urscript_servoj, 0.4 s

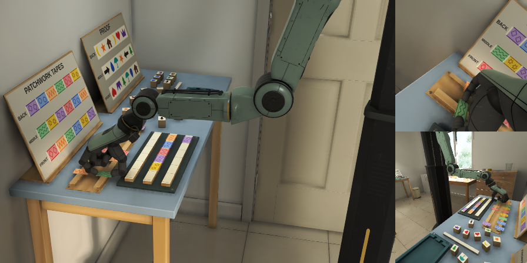R joints -18 9 78 1 -50 -1, 612 191 807, 1 0 -100, 95 32 1, 22, tips 22 27 129, 23 83 130, 8 52 87, -13 49 77. Torso joints 772. Base. Camera -183 1212 1565, 40 -81 -43, -89 -45 3
servoj([-0.3085, 0.1586, 1.3603, 0.0099, -0.8639, -0.0164])
rq_move(207)
set_thumb([0.022, 0.027, 0.129])
set_index([0.023, 0.083, 0.130])
set_middle([0.008, 0.052, 0.087])
set_ring([-0.013, 0.049, 0.077])
set_torso([0.772])
set_base([0.000, 0.000, 0.0000])

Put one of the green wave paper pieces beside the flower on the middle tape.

servoj([-0.3112, 0.1522, 1.3823, 0.0007, -0.8801, -0.0014])
rq_move(213)
set_thumb([0.022, 0.029, 0.129])
set_index([0.023, 0.081, 0.130])
set_middle([0.008, 0.052, 0.084])
set_ring([-0.013, 0.049, 0.074])
set_base([0.000, 0.000, -0.0004])
